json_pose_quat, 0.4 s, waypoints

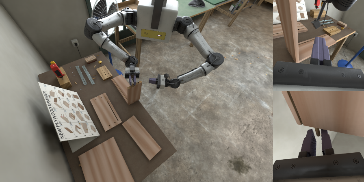R 624 -70 1054, 97 25 1, -25 97 0, 15. L 514 44 961, 7 -100 0, -100 -7 0, 0. Base. Camera 1087 9 1700, -53 -6 -85, -18 98 5
{"right": {"position": [0.624, -0.070, 1.054], "rotation": [0.705, -0.087, 0.699, 0.088], "gripper": 0.015}, "left": {"position": [0.514, 0.044, 0.961], "rotation": [0.481, 0.519, -0.482, 0.517], "gripper": 0.000}, "base": [0.000, 0.000, 0.000]}

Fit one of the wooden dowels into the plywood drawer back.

{"right": {"position": [0.625, -0.070, 1.070], "rotation": [0.702, -0.086, 0.701, 0.090]}}
